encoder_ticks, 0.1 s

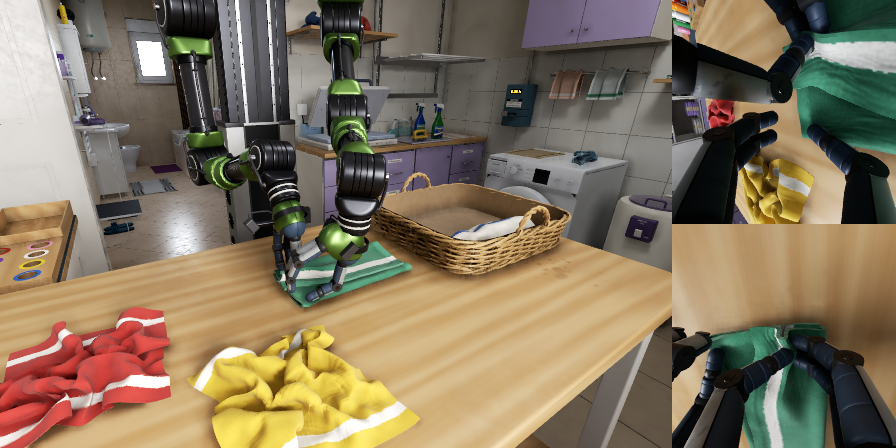R joints -10 -1 109 -8 -67 -169, 518 -156 911, 2 0 -100, -100 1 -2, 0, tips 0 1 140, 12 16 148, -12 16 148. L joints -28 45 40 6 -87 -78, 598 -174 923, -23 -68 -70, 14 69 -71, 32, tips 0 34 145, 12 -15 147, -12 -14 147. Torso joints 698. Base. Camera 1112 -398 1263, -80 47 -36, 51 86 0
1929,2033,3290,1958,1282,127,0,0,1,140,12,16,148,-12,16,148,1733,2559,2498,2116,1062,1164,32,0,34,145,12,-15,147,-12,-14,147,698,0,0,2048

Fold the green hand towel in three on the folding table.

1929,2049,3273,1958,1284,127,0,0,8,136,12,11,147,-12,11,147,1733,2560,2494,2118,1067,1164,35,0,37,145,12,-15,147,-12,-15,147,698,0,0,2048
